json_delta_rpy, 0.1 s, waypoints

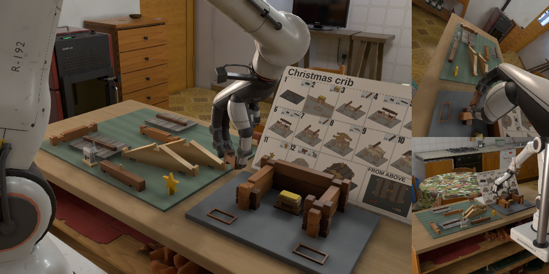R 548 -24 131, -3 -8 -100, 43 90 -8, 47, tips 21 32 176, 33 100 178, 9 100 178, -15 61 79, -31 59 72. Base. Camera -101 -455 502, 72 57 -39, 62 -78 1

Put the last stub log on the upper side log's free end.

{"arm": {"position": {"x": -1.4, "y": -14.8, "z": -0.7}, "rotation": {"roll": 1.0, "pitch": -1.2, "yaw": 9.0}, "grip": 0.24, "thumb": {"thumb_x": 0.6, "thumb_y": 8.8, "thumb_z": -1.6}, "index": {"index_x": -0.8, "index_y": -5.8, "index_z": -1.0}, "middle": {"middle_x": -0.8, "middle_y": -3.6, "middle_z": -0.9}, "ring": {"ring_x": -0.4, "ring_y": 0.5, "ring_z": -0.4}, "little": {"little_x": 0.9, "little_y": -0.5, "little_z": 0.5}}, "base": {"forward": 0.1, "left": -0.8, "turn_left": 0.0}}
